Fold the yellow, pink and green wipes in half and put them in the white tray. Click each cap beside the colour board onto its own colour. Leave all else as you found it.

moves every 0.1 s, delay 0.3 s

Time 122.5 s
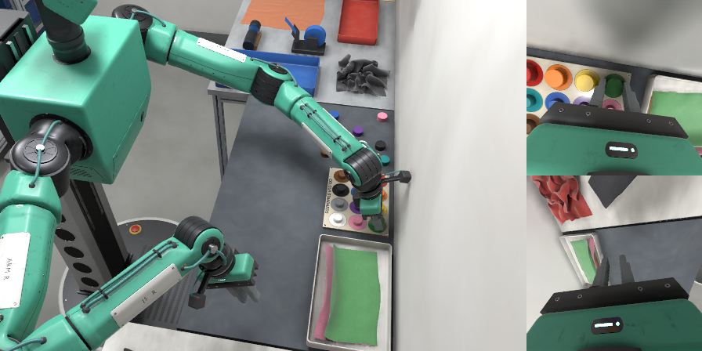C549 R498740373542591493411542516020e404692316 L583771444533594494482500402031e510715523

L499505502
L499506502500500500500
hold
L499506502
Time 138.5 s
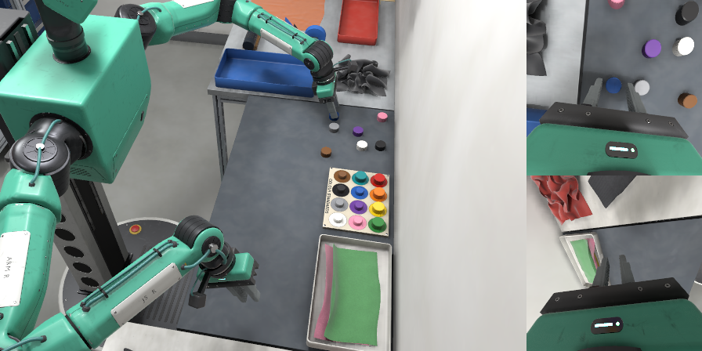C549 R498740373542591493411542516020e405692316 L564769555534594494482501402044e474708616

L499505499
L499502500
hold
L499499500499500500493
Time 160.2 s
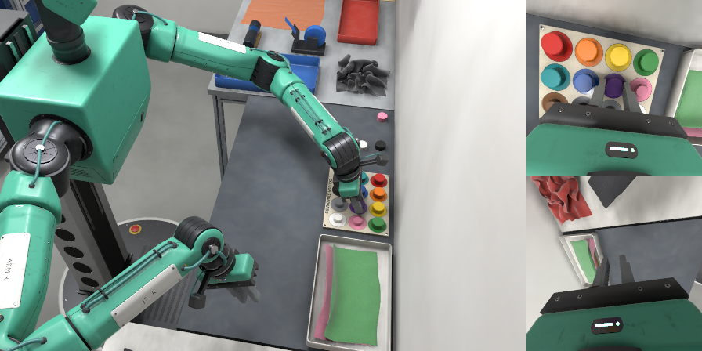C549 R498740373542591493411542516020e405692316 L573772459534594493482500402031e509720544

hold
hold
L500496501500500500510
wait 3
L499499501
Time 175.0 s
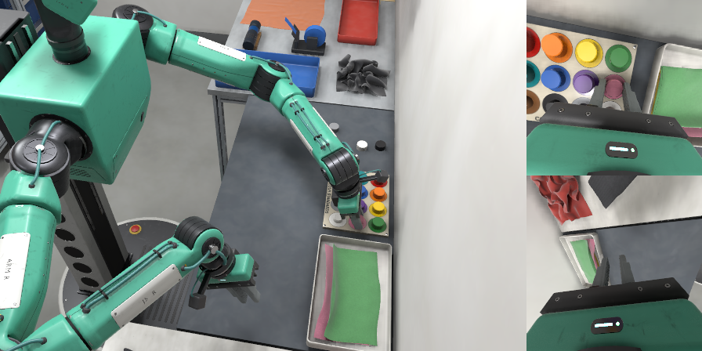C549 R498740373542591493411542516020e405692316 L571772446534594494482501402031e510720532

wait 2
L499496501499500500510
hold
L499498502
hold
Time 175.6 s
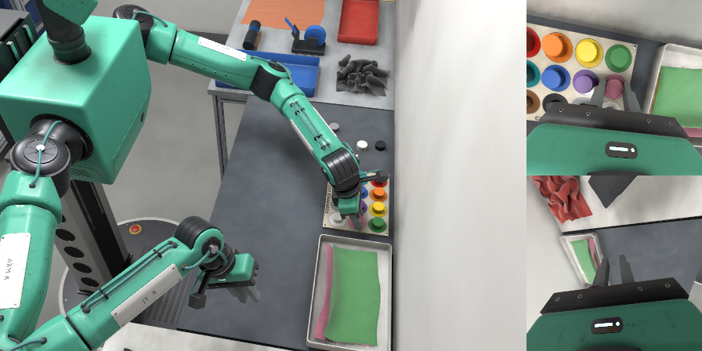C549 R498740373542591493411542516020e404692316 L571772446534594494482500402032e510720532

L499500501
L499498501
L499495501
L499491501
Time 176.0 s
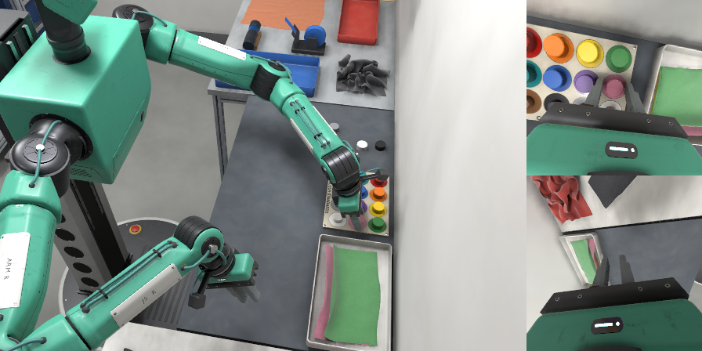C549 R498740373542591493411542516020e404692316 L571772446534594494482500402041e510720532

L499490501
L499491502
L498492505
L497491508
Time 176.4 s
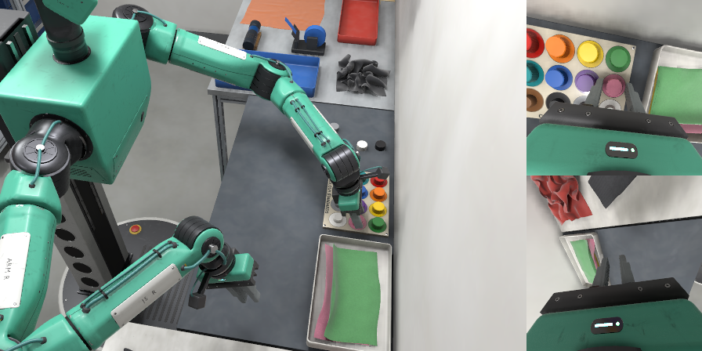C549 R498740373542591493411542516020e405692316 L571769446534594494482500402041e510719533

L496490512
L495490517e502495515
L494491523
L493491529
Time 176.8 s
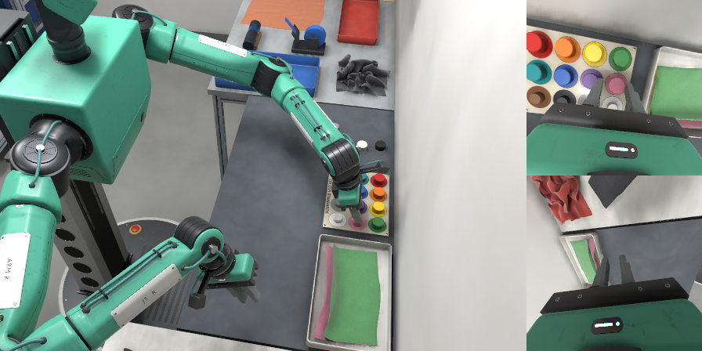C549 R498740373542591493411542516020e405692316 L570765449534594494482500402041e511718536

L491493535
L489494541
L488495545500500500503
L488496549e491498545
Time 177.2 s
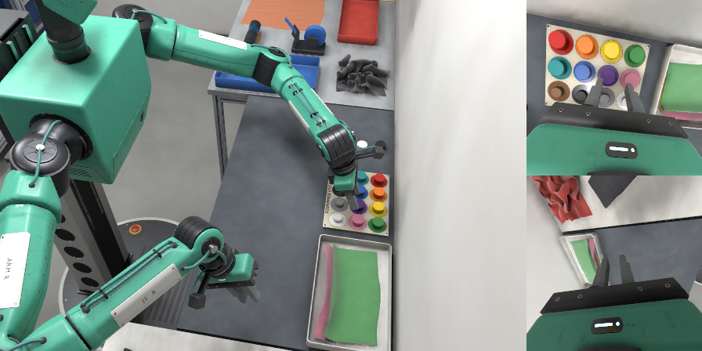C549 R498740373542591493411542516020e404692316 L568762458534594494482500402041e511717544

L487499550
L487501552
L487503550
L488504547
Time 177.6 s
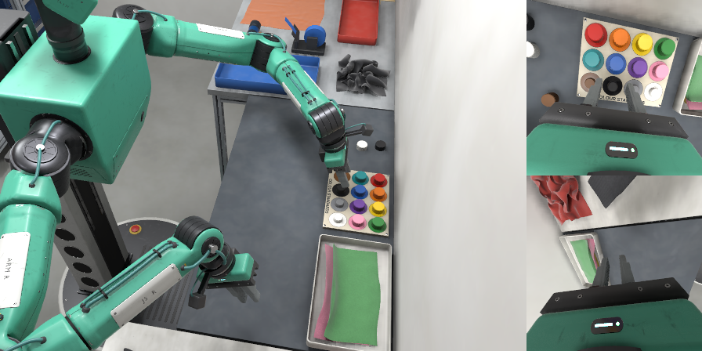C549 R498740373542591493411542516020e404692316 L563761477535594493482500402044e508717562

L489506542
L491508537e483496530
L492509531
L493509525500500501500
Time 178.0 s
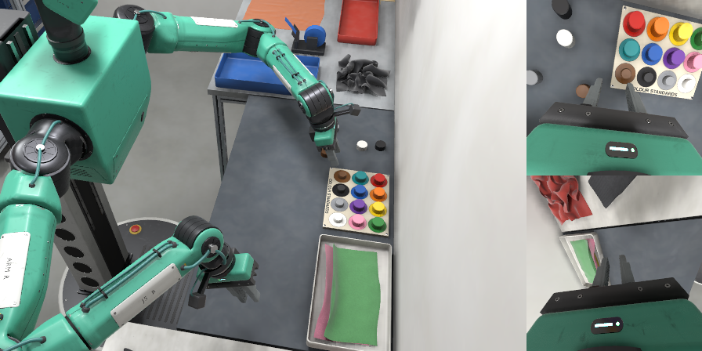C549 R498740373542591493411542516020e404692316 L558762497534594493482500402044e500717582

L494510520
L496509514
L497509508
L498508505
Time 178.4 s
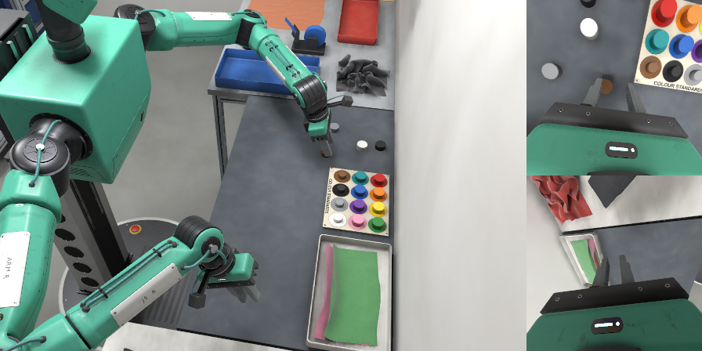C549 R498740373542591493411542516020e404692316 L555767511534594493482500402044e492716595

L499508502
L499509501
L499509500
L500508500
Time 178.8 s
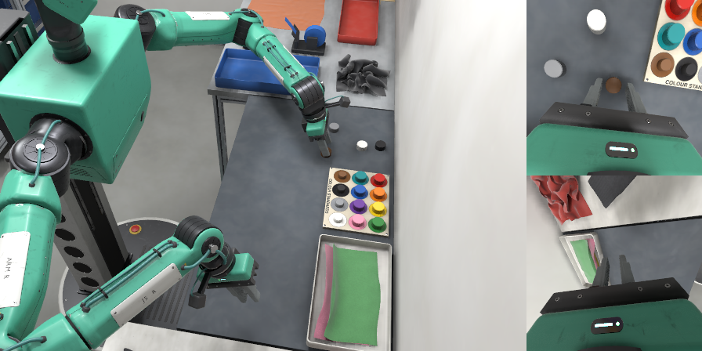C549 R498740373542591493411542516020e404692316 L555770513534594494482500402044e490718597

L500504500
L499502501
L499500501
hold
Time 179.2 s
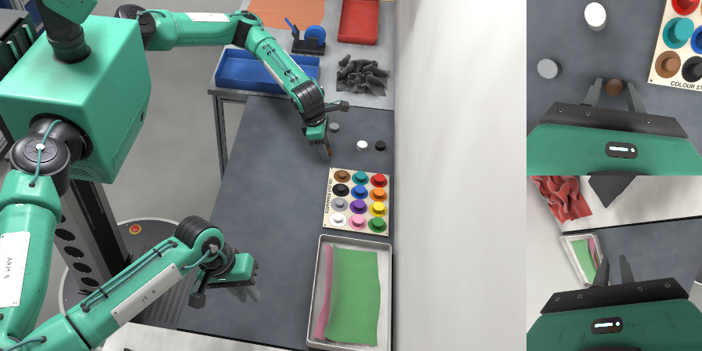C549 R498740373542591493411542516020e405692316 L555774513534594494482500402044e490719596

L499499500500500500493
hold
L499499500500500500493
hold
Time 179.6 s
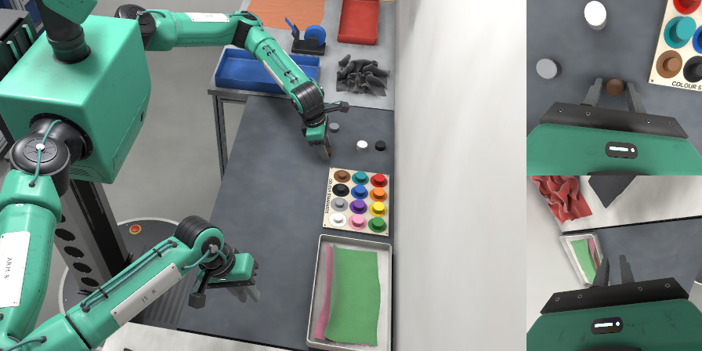C549 R498740373542591493411542516020e404692316 L555774513534594494482500402038e490719596

L500499501500500500493
hold
hold
hold
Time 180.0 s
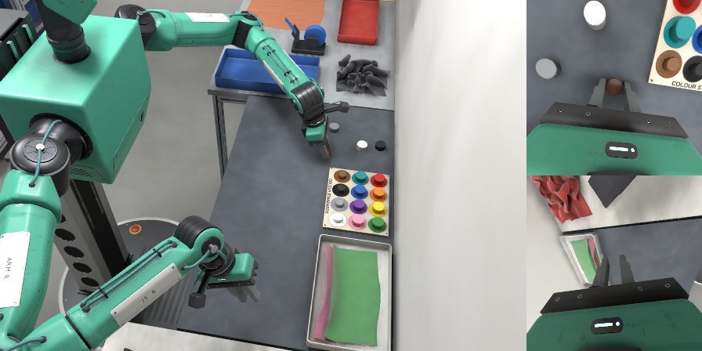C549 R498740373542591493411542516020e404692316 L555774513533594494482500402032e490719596

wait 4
L499500500
hold
hold
L499499500
hold
hold
L499498501
L499496501
L499493501
L499491500
L499489499
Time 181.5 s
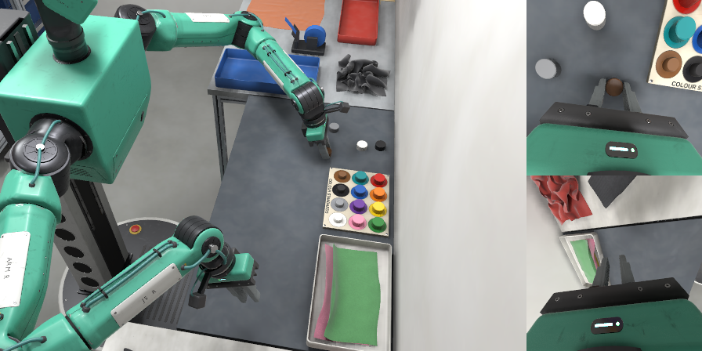C549 R498740373542591493411542516020e404692316 L555774513533594494482500402031e490719596

L500488498
L501486495
L503485492
L504485487
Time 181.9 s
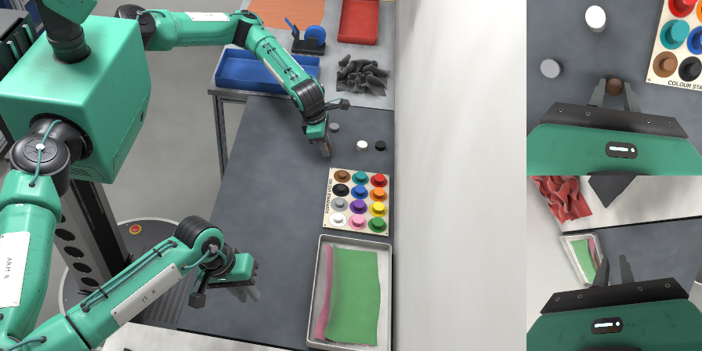C549 R498740373542591493411542516020e404692316 L555771513533594494482500402031e490718596

L506487482
L508489477
L510492475e517498476
L510496474500500499500
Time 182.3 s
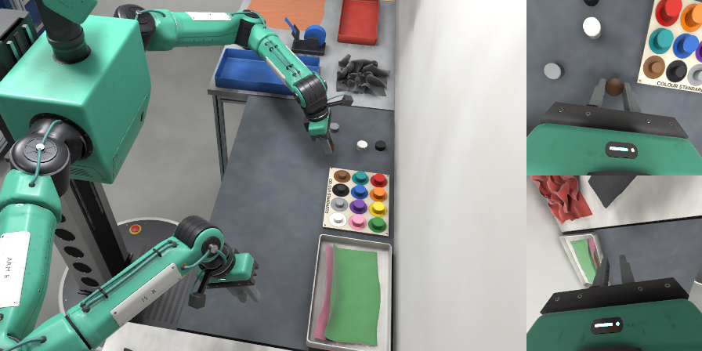C549 R498740373542591493411542516020e404692316 L556765508533594494482500402031e494717592

L509500474
L508503476
L507505479
L505508485
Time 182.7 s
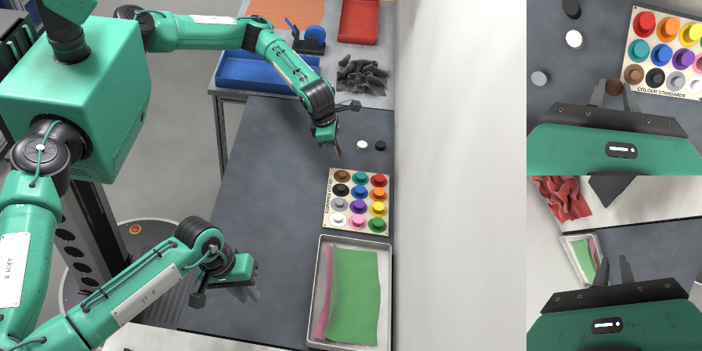C549 R498740373542591493411542516020e405693316 L560762499533594494482500402031e499716584

L504509489
L502509495
L500507497
L499504500
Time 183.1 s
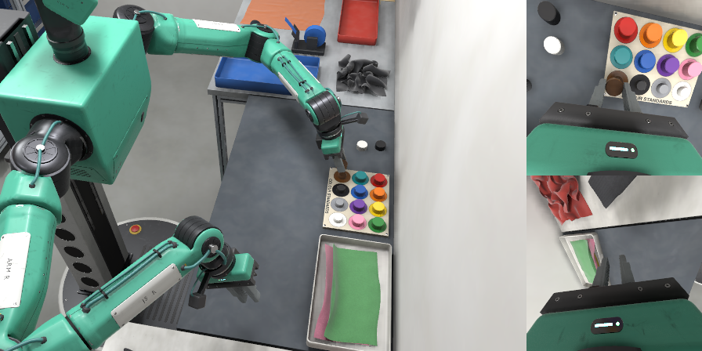C549 R498740373542591493411542516020e404692316 L563766489534594494482500402031e503719574

hold
hold
hold
hold
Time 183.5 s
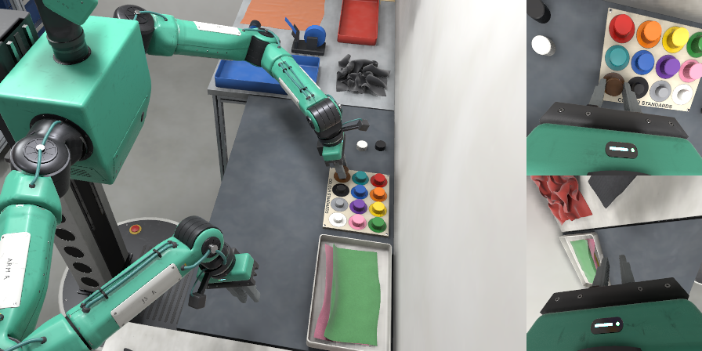C549 R498740373542591493411542516020e404692316 L564768488534594494482500402031e503720573

L500500501
L501501501
L500502501
L499502501
L499502501
L499503501
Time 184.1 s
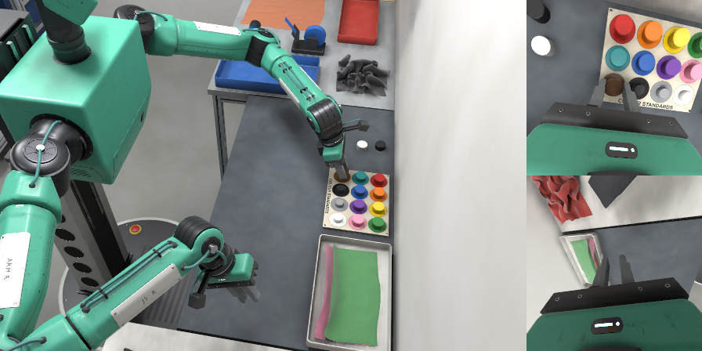C549 R498740373542591493411542516020e404692316 L564769488534594494482500402031e503720573

L499504501
L499505501
L500505500
L500504500
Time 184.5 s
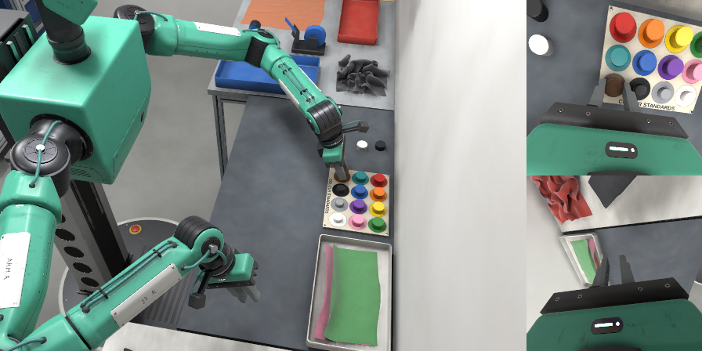C549 R498740373542591493411542516020e404692316 L564770488534594494482500402031e503721573

L499505501
L499506501
L499507501
L500507501
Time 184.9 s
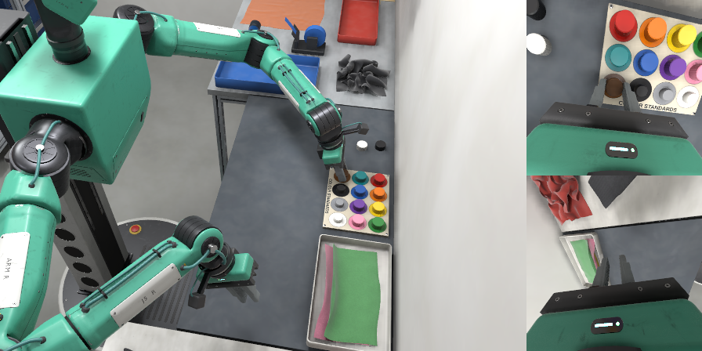C549 R498740373542591493411542516020e404692316 L564772488534594494482500402031e502722573

hold
hold
hold
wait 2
L500504501
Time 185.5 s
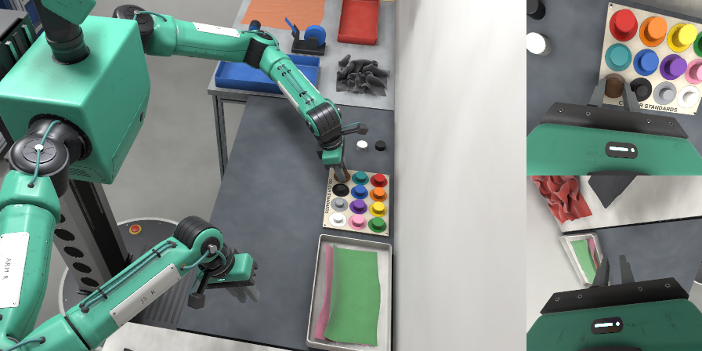C549 R498740373542591493411542516020e405693316 L564772488534594494482500402031e502722573

L500501501
L500499501
L500498501
L500497501
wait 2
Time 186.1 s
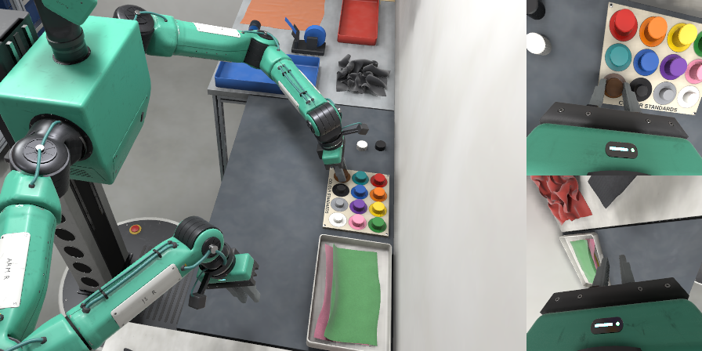C549 R498740373542591493411542516020e405693316 L564772488534594494482500402031e502722573

hold
L500496501
hold
hold
L500496501500500500510
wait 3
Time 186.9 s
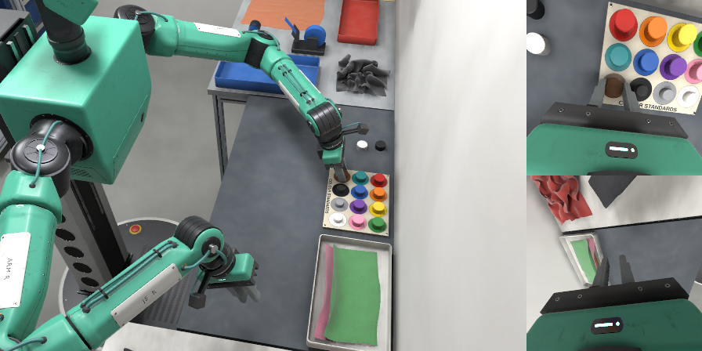C549 R498740373542591493411542516020e404692316 L564772488533594493482499402033e502722573

hold
L499499501
L499495501
L499491501e503494499
L499490501
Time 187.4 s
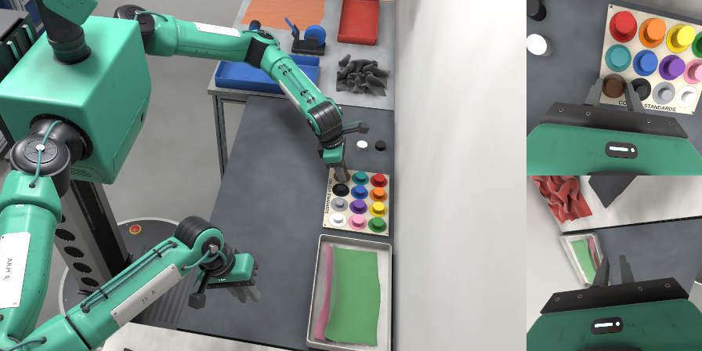C549 R498740373542591493411542516020e404692316 L564771488533594493482500402041e502721573

L500491502
L502491503
L504490506
L507490509
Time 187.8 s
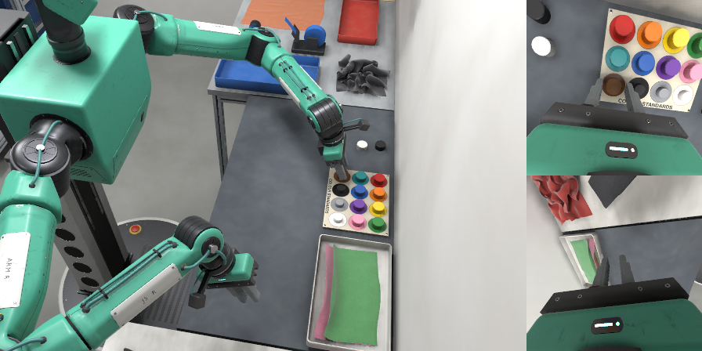C549 R498740373542591493411542516020e404692316 L564768488533594493482500402041e503720573

L512490513
L516490517
L520491521
L524493525
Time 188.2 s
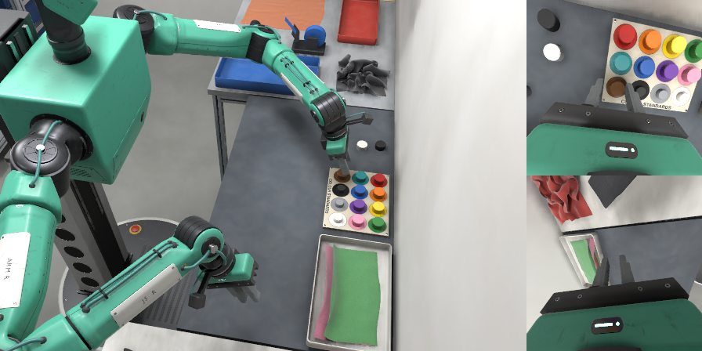C549 R498740373542591493411542516020e404692316 L568764491533594494482500402041e503717575

L526496528
L528498529500500500503
L529500529e501493502
L527503528e501494501
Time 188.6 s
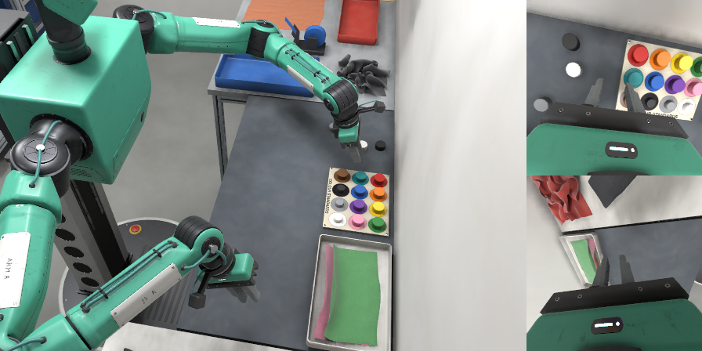C549 R498740373542591493411542516020e404692316 L578761501533594493482500402041e503715578

L526505527
L522507523
L518509519
L513510514
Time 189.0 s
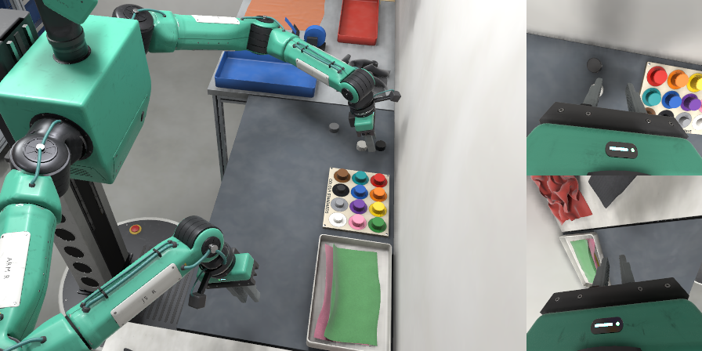C549 R498740373542591493411542516020e404692316 L590763513533594493482500402044e503713579

L509510510
L506510507
L503509504
L500509502
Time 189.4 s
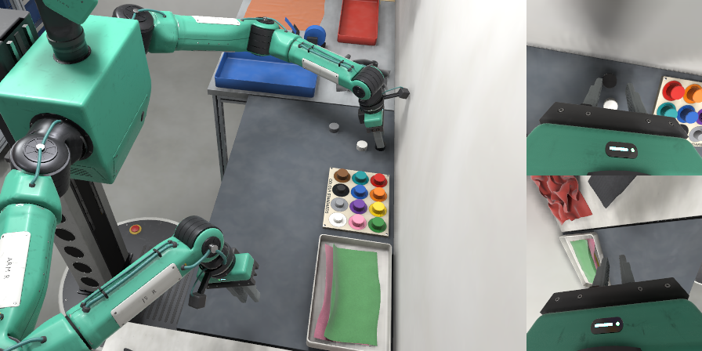C549 R498740373542591493411542516020e404692316 L596767519533594494482500402044e503714578

L499510501
L499510500
L500507500
L499504500
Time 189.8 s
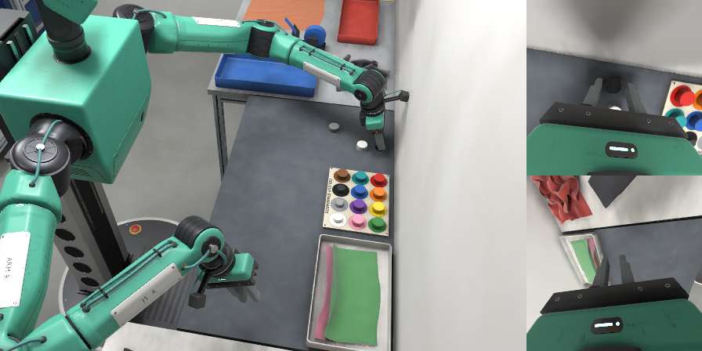C549 R498740373542591493411542516020e404692316 L597771520533594494482500402044e503715577

L499502501
hold
hold
L499499500500500499493
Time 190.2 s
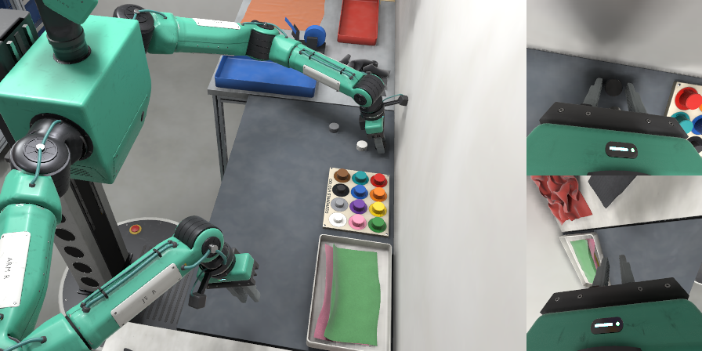C549 R498740373542591493411542516020e404692316 L597774520533594494482500402044e503717576

hold
L499499501500500500493
L499499501500500500493
L499499500500500500493
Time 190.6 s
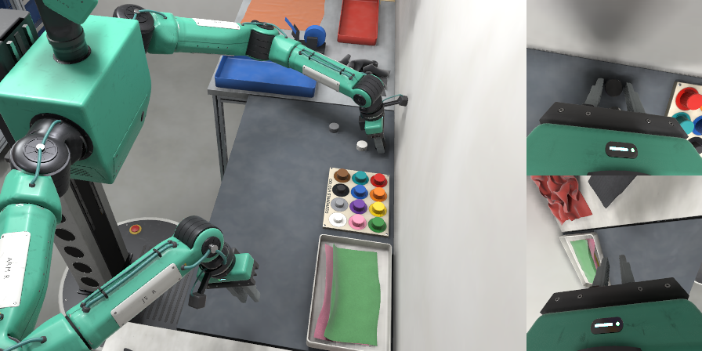C549 R498740373542591493411542516020e404692316 L597774520534594494482500402037e503717576

hold
hold
L499499501500500500493
L499499501500500500504
hold
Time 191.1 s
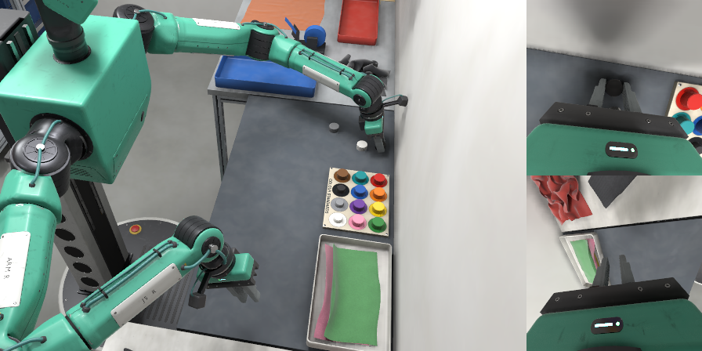C549 R498740373542591493411542516020e404692316 L597774520534594494482500402031e503717576

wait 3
L499497500
L499495500
L499493500
L499492501
L499490500
L498489499
L496488496
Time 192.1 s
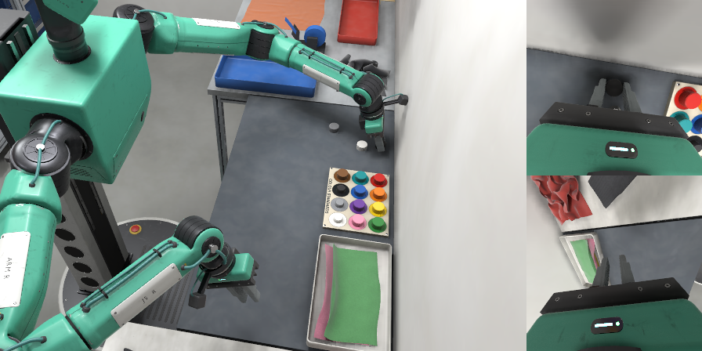C549 R498740373542591493411542516020e404692316 L597773520534594494482500402031e503716577

L494488494
L490487489e502494500
L487487485
L482488479
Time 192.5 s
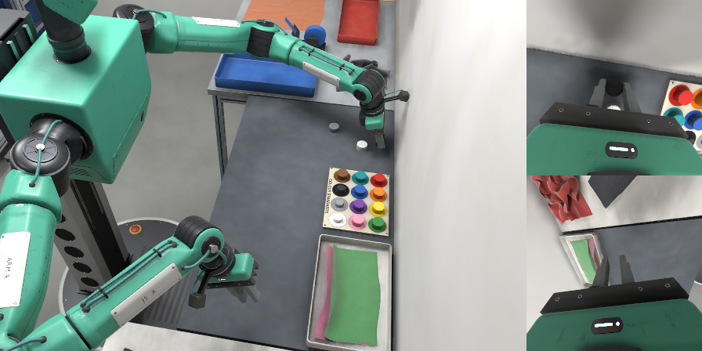C549 R498740373542591493411542516020e404692316 L597769519534594494482500402031e503715577

L479489475
L476491470
L473493467
L471495464
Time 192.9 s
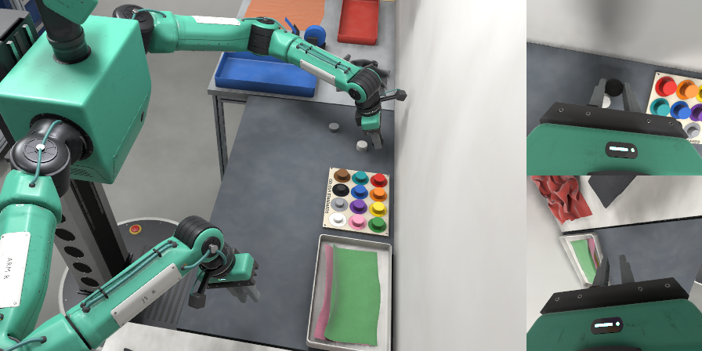C549 R498740373542591493411542516020e404692316 L592764513534594494482500402031e503713578

L471497464e505502486
L471500464
L472502466
L474504469
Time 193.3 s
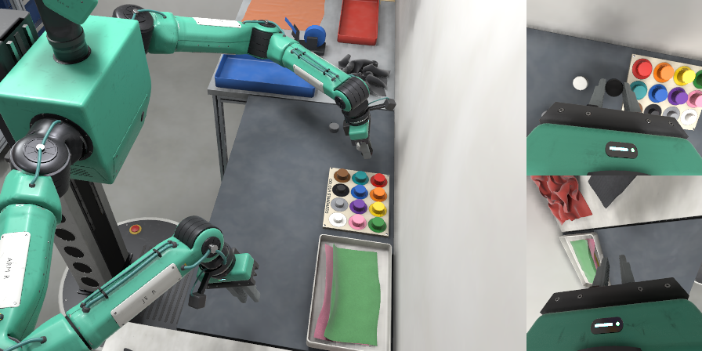C549 R498740373542591493411542516020e404692316 L581761499534594494482500402031e504715575

L478505473
L481507477
L485508483
L488508487
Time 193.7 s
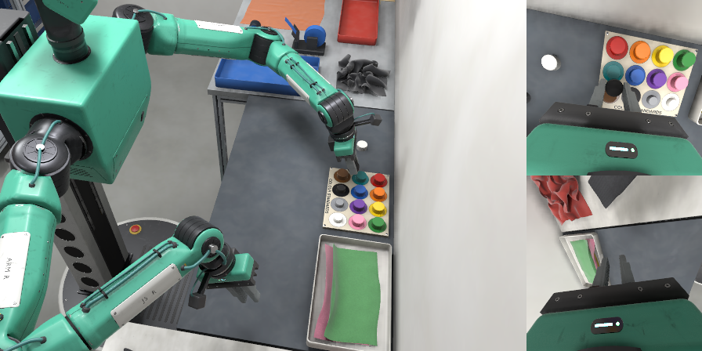C549 R498740373542591493411542516020e404692316 L568762483534594494482500402031e506717567

L492508492
L495507496
L497506498
hold
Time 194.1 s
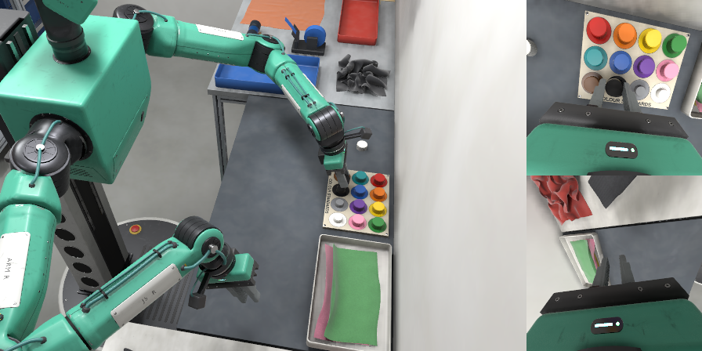C549 R498740373542591493411542516020e404692316 L563766476533594494482500402031e506720563

L499501500
hold
hold
hold
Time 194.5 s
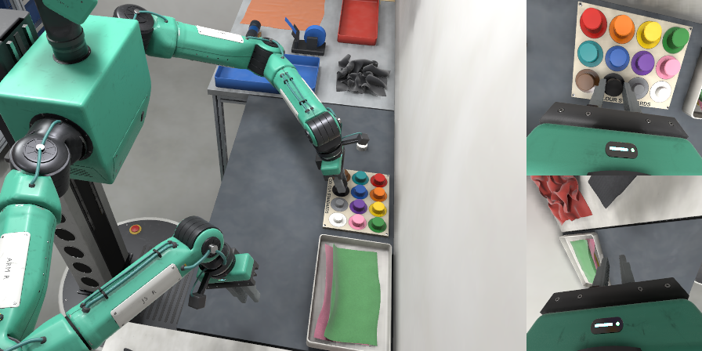C549 R498740373542591493411542516020e404692316 L562768474533594494482500402031e506721562

L500499502
L500500502
L500501501
L499502501e501499499
L499503501e501499499
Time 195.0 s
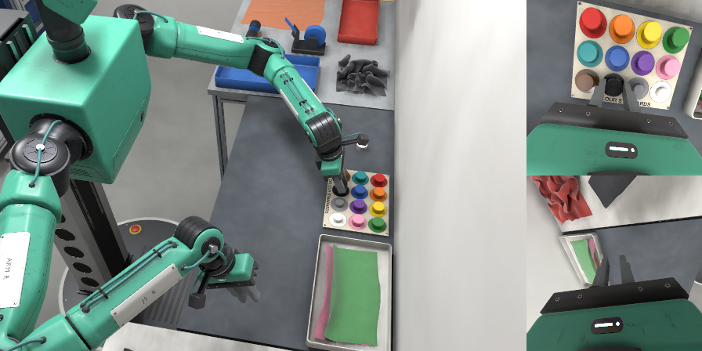C549 R498740373542591493411542516020e404692316 L562769475533594494482500402031e506721562

L499503501e500500499
L499504501
L499505501
L500505501
